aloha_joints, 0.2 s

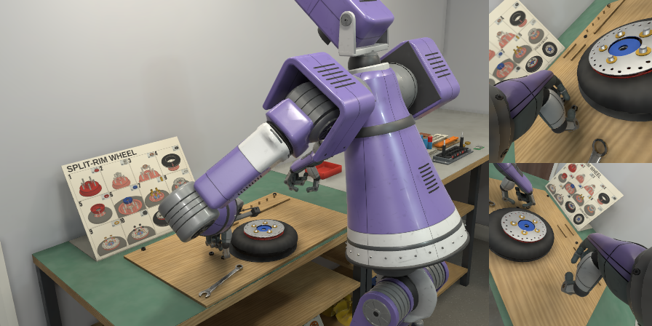R joints 68 70 -90 130 30 -46 50, 356 -176 122, 0 0 -100, 87 50 0, 12, tips 18 27 106, 17 66 108, 6 43 74, -10 40 66. L joints 47 52 -76 111 16 -48 55, 390 142 22, 0 0 -100, -93 38 0, 12, tips 17 -28 107, 18 -66 108, 7 -44 74, -10 -40 66. Torso joints 516. Base. Camera -591 967 709, 69 -65 -31, -70 -71 -5
[0.819, 0.913, -1.326, 1.943, 0.280, -0.830, 0.957, 0.13, 0.017, -0.028, 0.107, 0.018, -0.066, 0.108, 0.007, -0.044, 0.074, -0.010, -0.040, 0.066, 1.181, 1.222, -1.563, 2.273, 0.523, -0.802, 0.876, 0.13, 0.018, 0.027, 0.106, 0.017, 0.066, 0.108, 0.006, 0.043, 0.074, -0.010, 0.040, 0.066, 0.516, 0.000, 0.000, 0.000]

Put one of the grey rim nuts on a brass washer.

[0.795, 0.894, -1.317, 1.919, 0.247, -0.833, 0.986, 0.12, 0.018, -0.028, 0.107, 0.018, -0.066, 0.108, 0.007, -0.044, 0.074, -0.010, -0.040, 0.065, 1.181, 1.221, -1.563, 2.273, 0.522, -0.802, 0.876, 0.13, 0.018, 0.027, 0.106, 0.018, 0.067, 0.108, 0.006, 0.043, 0.074, -0.010, 0.040, 0.065, 0.516, 0.000, 0.000, 0.000]
